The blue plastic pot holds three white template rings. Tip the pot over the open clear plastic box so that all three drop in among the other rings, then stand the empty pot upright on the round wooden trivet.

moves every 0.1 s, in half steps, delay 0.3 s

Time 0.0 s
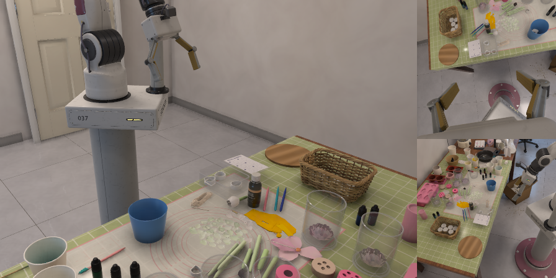C524 R479567516536590476431507428144

hold
R499502492500502500500
R498508480499506498500
R499514458496510495500
R502520434494516494500
R507524410491518490500
R509526392488522489500
R510526381485522486500
R512524374483522487500
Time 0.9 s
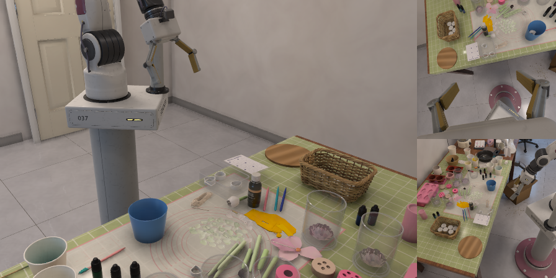C524 R479569510536589473428508431144

R512526368481520485500
R511528364481518485500
R505532364481518485500
R498536364481518485500
R488546365481518487500
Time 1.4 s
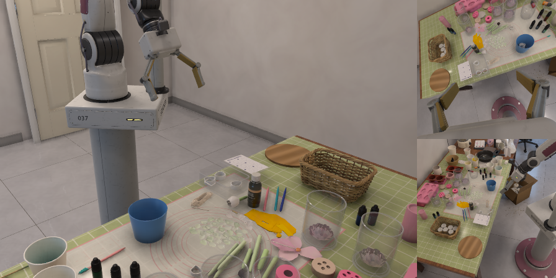C524 R481573490538584462421509440144

R477560371484518488500
R464574381484520490500
R451586398487520492500
R437596415489520493500
R427602429492520494500
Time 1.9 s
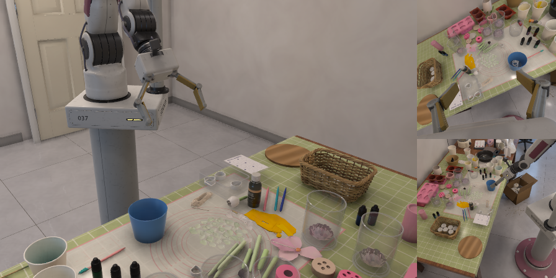C524 R481582462541574446414510449144

R425604438492520494500
R427600444492518494500
R440584450490516495500
R456564455491512497500
R475540468493508498500
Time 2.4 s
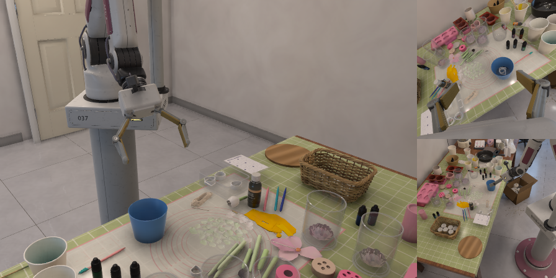C524 R471599445537569437409512459144

R488520481
hold
hold
hold
R500502500
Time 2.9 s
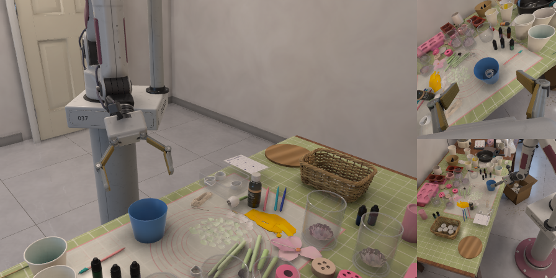C524 R461613436533564431407512467144

R503506495
R506514487
R512526473
R519540460
R523554448
R528560443499500498485
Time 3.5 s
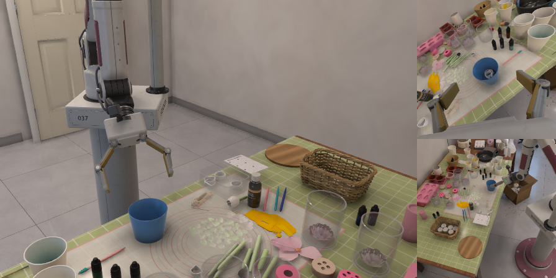C524 R461614435533564430406512467144

R526558443
R524552450500500500469
R519540460
R516532470
R509520482
